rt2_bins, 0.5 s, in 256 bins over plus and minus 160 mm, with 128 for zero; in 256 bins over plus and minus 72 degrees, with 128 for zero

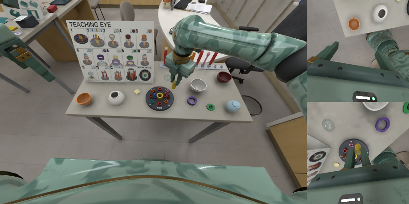R 497 -88 116, 0 0 -100, -65 -76 0, 18. L 382 361 269, 0 0 -100, -41 -91 0, 110. Base. Camera 158 3 479, 52 2 -86, 4 -100 0

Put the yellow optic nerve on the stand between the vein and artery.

0 110 177 112 128 128 128 255 128 128 128 128 128 128 0 128 128 128
